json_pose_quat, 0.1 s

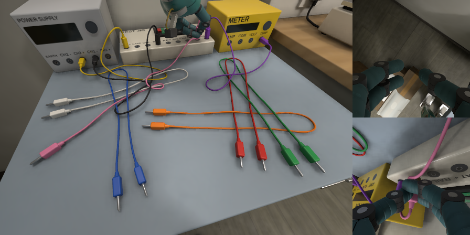R 594 -188 70, 38 -58 -72, 65 72 -24, 0, tips 0 -6 144, 12 -3 142, -12 13 149. L 448 424 239, 13 31 -94, 53 -82 -20, 18, tips 0 18 146, 12 -18 147, -12 -17 147. Base. Head -15 52. Camera 180 -19 236, 59 -15 -79, -25 -97 0
{"right": {"position": [0.594, -0.188, 0.070], "rotation": [0.295, 0.294, 0.879, -0.233], "gripper": 0.000, "thumb": [0.000, -0.006, 0.144], "index": [0.012, -0.003, 0.142], "middle": [-0.012, 0.013, 0.149]}, "left": {"position": [0.448, 0.424, 0.239], "rotation": [0.133, -0.948, -0.266, -0.109], "gripper": 0.018, "thumb": [0.000, 0.018, 0.146], "index": [0.012, -0.018, 0.147], "middle": [-0.012, -0.017, 0.147]}, "base": [0.000, 0.000, 0.000], "head": [-0.254, 0.913]}

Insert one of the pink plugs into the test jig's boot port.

{"right": {"position": [0.594, -0.189, 0.060], "rotation": [0.293, 0.293, 0.880, -0.232], "thumb": [0.000, 0.017, 0.130], "index": [0.012, -0.013, 0.136], "middle": [-0.012, -0.015, 0.135]}, "left": {"position": [0.449, 0.424, 0.239]}, "head": [-0.251, 0.912]}
